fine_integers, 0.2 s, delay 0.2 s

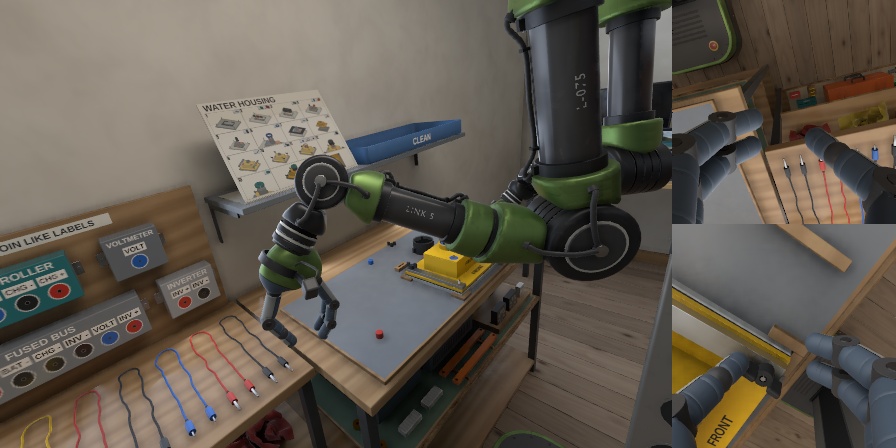R 340 -347 70, 7 6 -100, -79 -60 -9, 43, tips 0 -36 147, 12 24 147, -12 24 146. L 299 458 263, -1 1 -100, 33 94 1, 32, tips 0 25 145, 12 -24 147, -12 -24 147. Base. Camera -73 654 586, 74 -58 -35, -65 -74 -16
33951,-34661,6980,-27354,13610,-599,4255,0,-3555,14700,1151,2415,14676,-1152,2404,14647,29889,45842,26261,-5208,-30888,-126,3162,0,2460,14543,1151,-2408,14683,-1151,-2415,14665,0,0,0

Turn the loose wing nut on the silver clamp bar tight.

32628,-35027,6930,-27000,14365,-626,2982,0,-1821,14373,1152,2474,14625,-1152,2422,14655,29846,45819,26285,-5209,-30892,-149,3158,0,2485,14548,1151,-2399,14688,-1152,-2406,14671,-8,2,0
